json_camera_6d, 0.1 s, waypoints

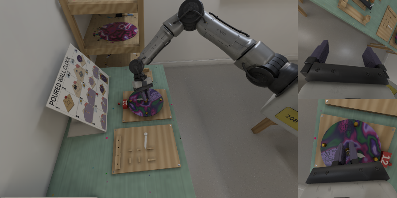R -15 -9 758, 26 91 32, -89 35 -28, 14. L 401 382 192, -59 48 65, -31 -88 37, 94. Base. Camera 659, 1 -62 -79
{"right": {"position": [-0.015, -0.009, 0.758], "rotation": [0.369, 0.214, -0.905, -0.892, 0.354, -0.280], "gripper": 0.014}, "left": {"position": [0.401, 0.382, 0.192], "rotation": [-0.744, -0.017, -0.667, -0.310, -0.876, 0.368], "gripper": 0.094}, "base": [0.000, 0.000, 0.000]}

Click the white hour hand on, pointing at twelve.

{"right": {"position": [-0.013, -0.005, 0.762], "rotation": [0.361, 0.225, -0.905, -0.898, 0.345, -0.273], "gripper": 0.000}, "left": {"position": [0.402, 0.382, 0.191], "rotation": [-0.745, -0.017, -0.667, -0.310, -0.876, 0.369], "gripper": 0.094}, "base": [0.000, 0.000, 0.000]}
